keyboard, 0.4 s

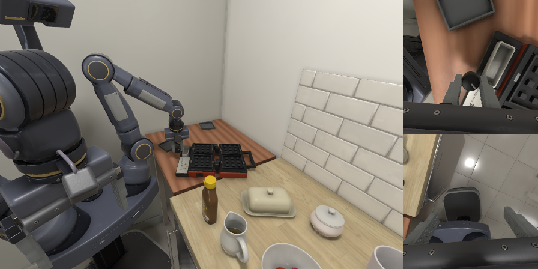R -182 269 184, 0 100 0, -57 0 -82, 110. L -123 499 771, -4 99 13, 96 0 28, 28. Base. Camera 568, 0 48 88, 100 0 0

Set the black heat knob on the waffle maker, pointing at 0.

L> d17 r3 s53 q16 x28
